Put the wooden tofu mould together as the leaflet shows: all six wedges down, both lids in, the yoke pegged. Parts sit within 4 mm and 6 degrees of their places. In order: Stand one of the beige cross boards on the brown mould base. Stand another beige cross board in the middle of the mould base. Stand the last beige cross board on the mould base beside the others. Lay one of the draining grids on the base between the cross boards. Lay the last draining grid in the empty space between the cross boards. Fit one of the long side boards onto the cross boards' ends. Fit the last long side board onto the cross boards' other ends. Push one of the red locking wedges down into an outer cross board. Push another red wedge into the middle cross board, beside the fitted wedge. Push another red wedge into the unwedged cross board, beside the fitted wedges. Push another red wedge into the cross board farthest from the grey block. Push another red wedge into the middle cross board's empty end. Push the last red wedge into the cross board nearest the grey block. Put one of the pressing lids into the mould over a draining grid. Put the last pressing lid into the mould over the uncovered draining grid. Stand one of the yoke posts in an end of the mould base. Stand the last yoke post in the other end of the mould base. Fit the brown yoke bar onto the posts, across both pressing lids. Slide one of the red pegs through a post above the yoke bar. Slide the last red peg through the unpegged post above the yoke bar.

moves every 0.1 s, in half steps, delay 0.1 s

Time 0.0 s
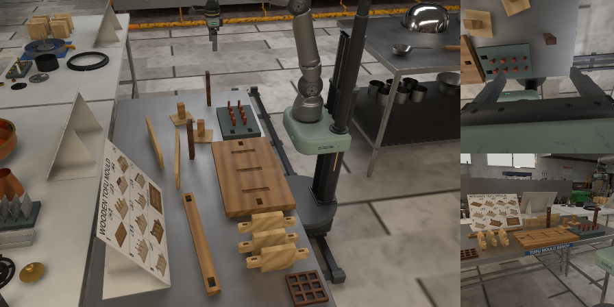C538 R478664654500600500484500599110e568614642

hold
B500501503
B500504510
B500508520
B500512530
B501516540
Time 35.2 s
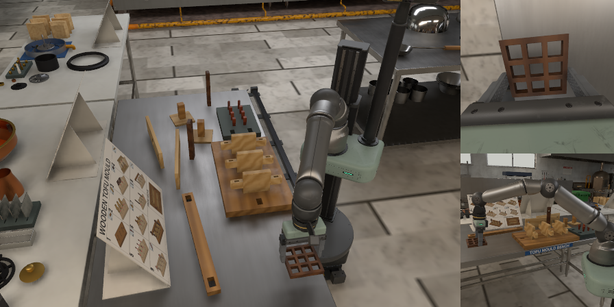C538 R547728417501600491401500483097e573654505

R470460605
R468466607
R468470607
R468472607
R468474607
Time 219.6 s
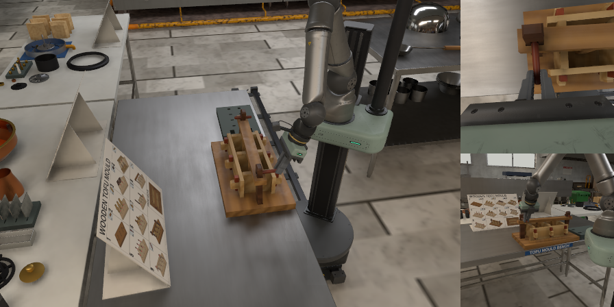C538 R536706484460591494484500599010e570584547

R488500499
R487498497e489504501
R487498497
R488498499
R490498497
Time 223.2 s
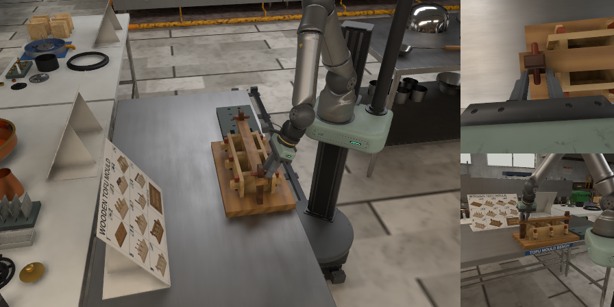C538 R527707483458590493484500599028e566586546

hold
hold
R512480501
R520454503
R522426504
R518410503
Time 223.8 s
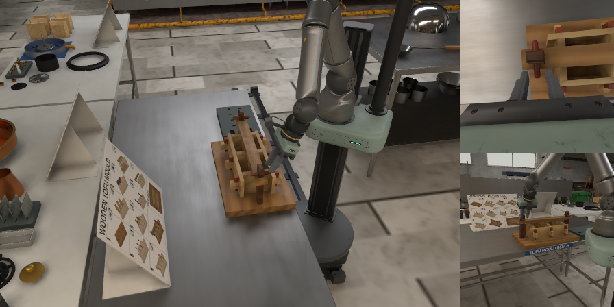C538 R530697483458590493484500599028e572582551

R509406502e545472547
R500414500
R493436500
R494458498
R496480499
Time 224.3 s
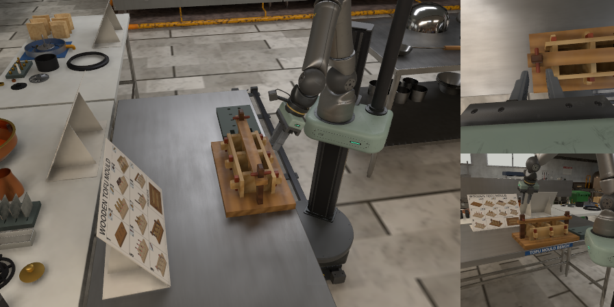C538 R531678483458590493484500599028e581577559

hold
hold
R496508512501492498500
R489516527501482496538
R484522541502468491500
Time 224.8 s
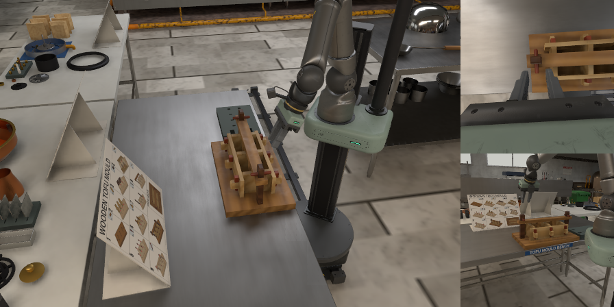C538 R530678485459591492480500598028e582576561

R483528548504456488500
R481532551507446488500
R484530551508442486500
R485528549511440486500e458508538
R485526549513438487500e444514543
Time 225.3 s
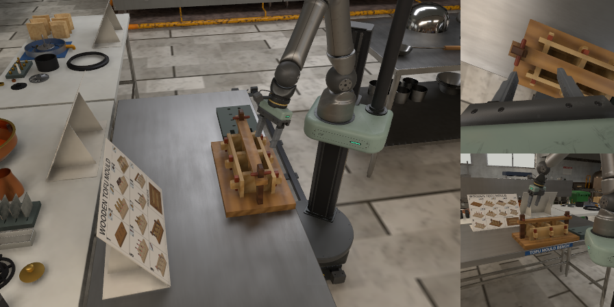C538 R525685498476595482438500579066e581576568

R483526548514438488500
R485526549515438491500
R485528549516440492500
R483528552516440492500
R480530553516440495500
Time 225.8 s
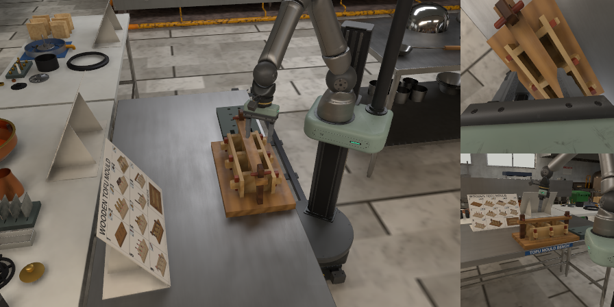C538 R521693512495599487405500532066e566580579

R480534555517444498500e455528529
R482534549513454500500e462524524
R483536542510462500500e469520517
R488542529507476500500e469520504
R495548514504488501500e471520495
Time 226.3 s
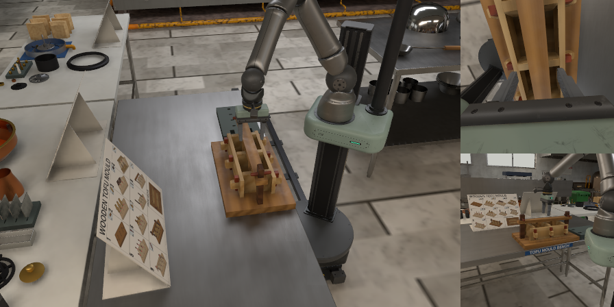C538 R516702525500600499401500487066e554587586

R499546504e472518491
R502538501502500501480
R500522500
hold
hold
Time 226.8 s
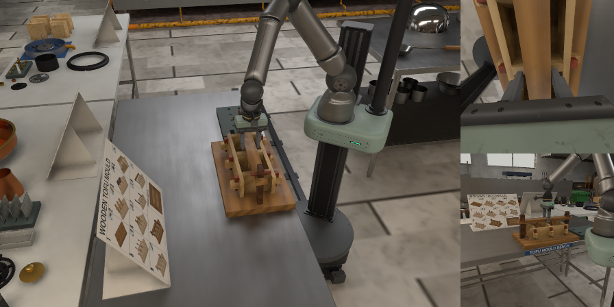C538 R515712526500600500401500484046e547592584

R500498500500500500460
R500500500500500500460
R500500500500500500490
R500500500500500500490
R500500500500500500490
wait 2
R500500500500498500500
R498500499
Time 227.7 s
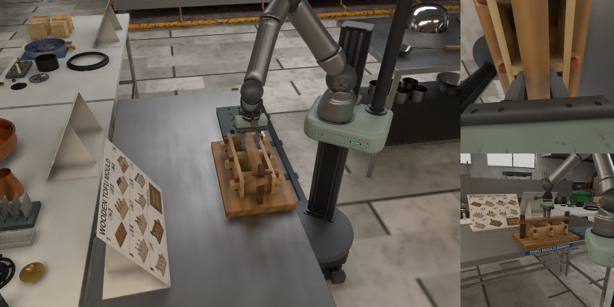C538 R515712526500600500401500484039e547592584

hold
hold
hold
R500500500500500500519
hold
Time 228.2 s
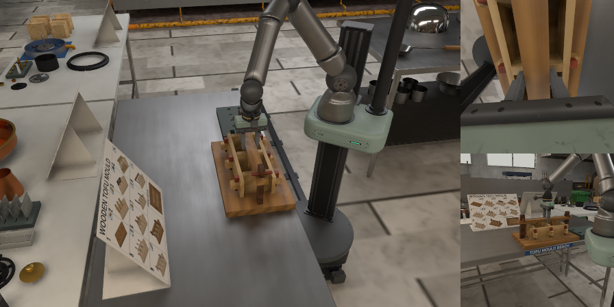C538 R515712526500600500401500483041e547592584

hold
hold
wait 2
R500478500
R500454500
R500428500
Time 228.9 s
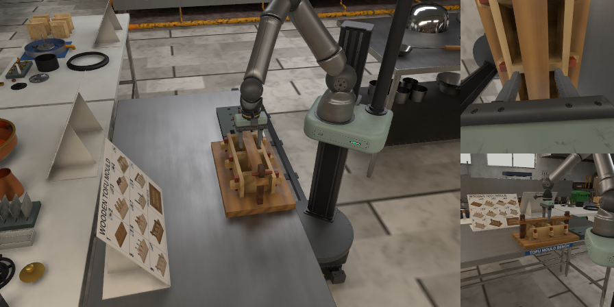C538 R515708526500600500401500483058e548591585

R500410500
R500410500e555470517
R500422500e546478513
R499444502e534484506
R500464500e520488503
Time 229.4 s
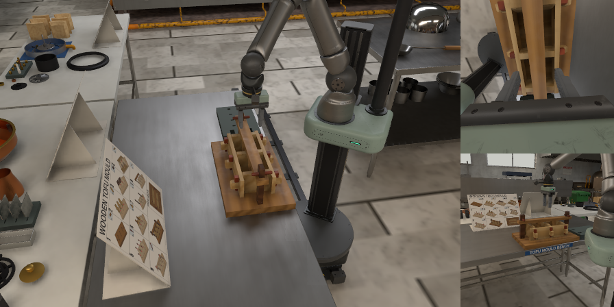C538 R515686526500600500401500483058e562583588

R500482500
hold
hold
hold
R503510477500500500533
R508522450
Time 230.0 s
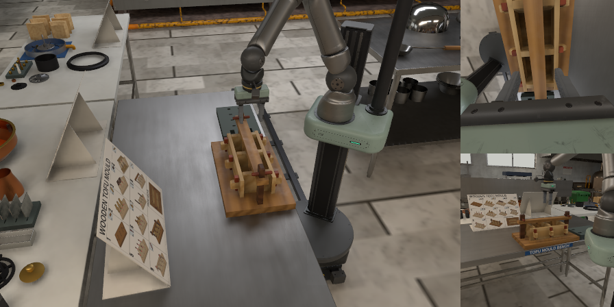C538 R515683526500600500401500483058e565582588

R511534420
R516542401
R517546389
R518546388e440544427
R518544398499502502500e449544428
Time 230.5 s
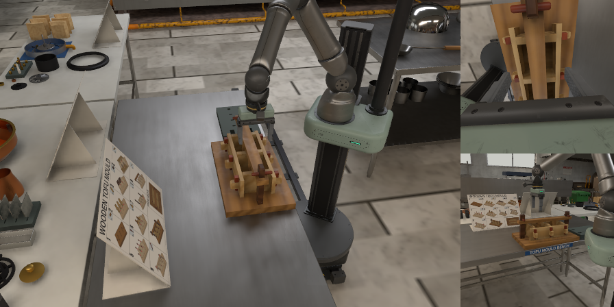C538 R519694501500600501401500483091e548592571

R515538411
R510526435
R506518459
R502508481
hold
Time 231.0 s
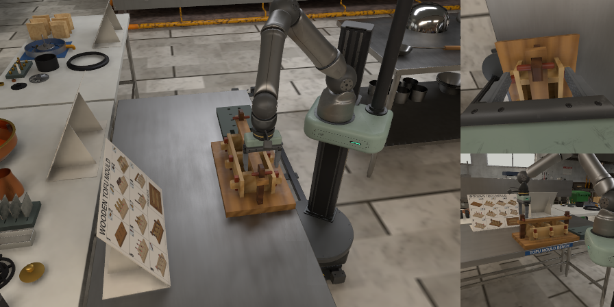C538 R523702482500600500401500484091e542599558

R500500500
hold
R500502500
R500514500
R499526502
R500530500
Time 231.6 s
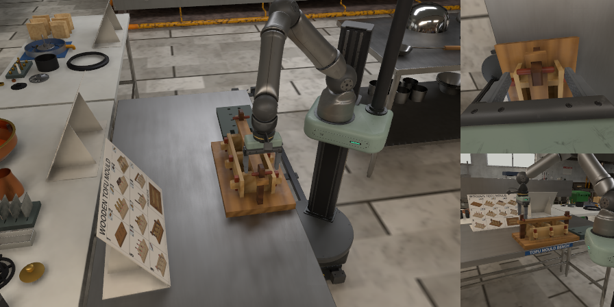C538 R522704482500600500401500484091e541600557

R500526500
R500514500
R500504500
hold
R500500500500500500489
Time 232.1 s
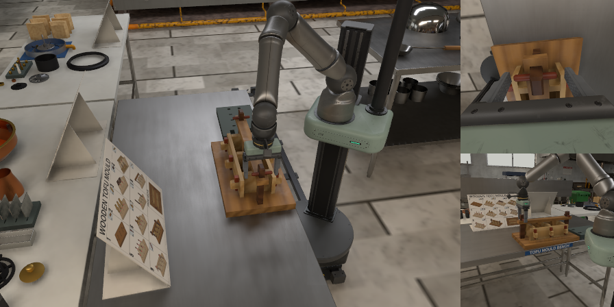C538 R522708482500600500401500484091e540601556

hold
hold
hold
R500500500500500500494
hold
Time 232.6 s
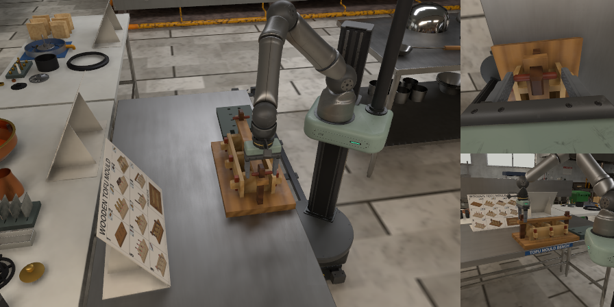C538 R522708482500600500401500484075e540601556

hold
hold
R500500500500500500494
hold
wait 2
R500500500500500500520
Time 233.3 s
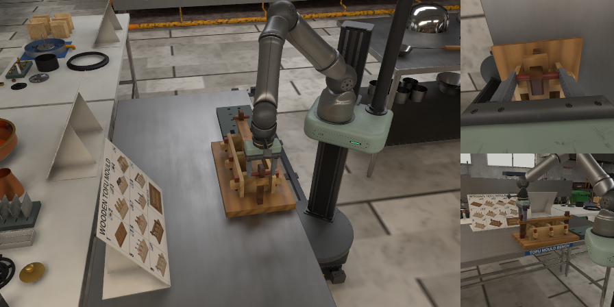C538 R522708482500600500401500484070e540601556

hold
hold
hold
R500488500
R500470500
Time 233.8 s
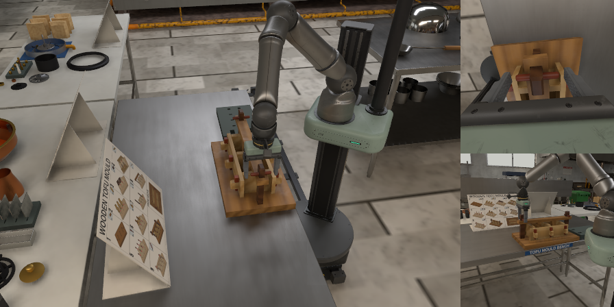C538 R522708482500600500401500484090e540601556

R500444500
R500420500e523474523
R500412500
R500418500
R501434498
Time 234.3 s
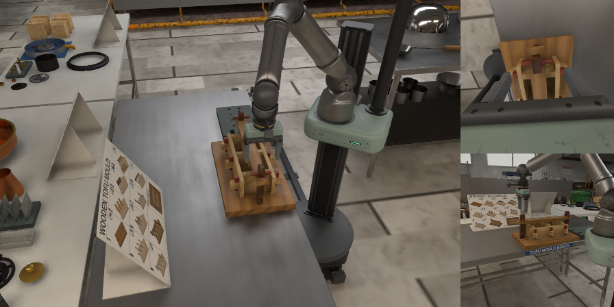C538 R522687482500600500401500484090e547593562

R500454500
R499474502
hold
hold
hold
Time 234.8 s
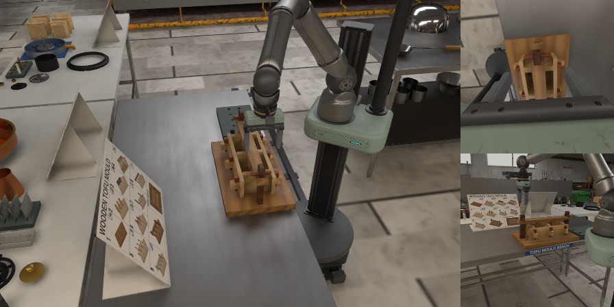C538 R522681482500600500401500484090e549591563

hold
hold
hold
hold
hold
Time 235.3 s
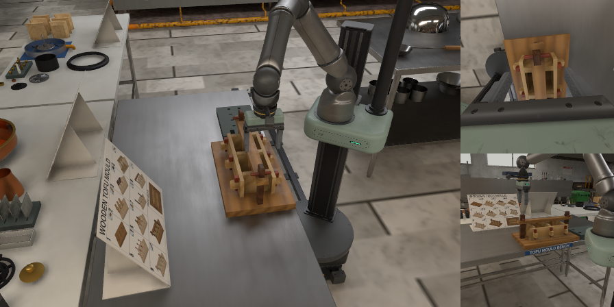C538 R522681482500600500401500484090e549591563

hold
hold
hold
hold
hold
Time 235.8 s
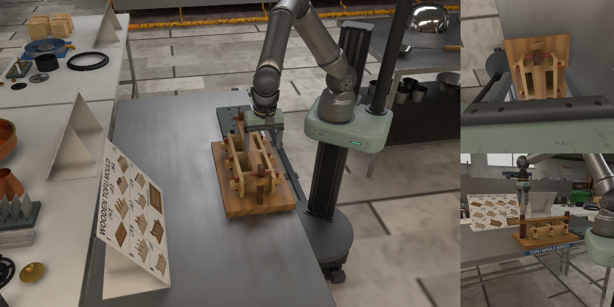C538 R522681482500600500401500484090e549591563

done
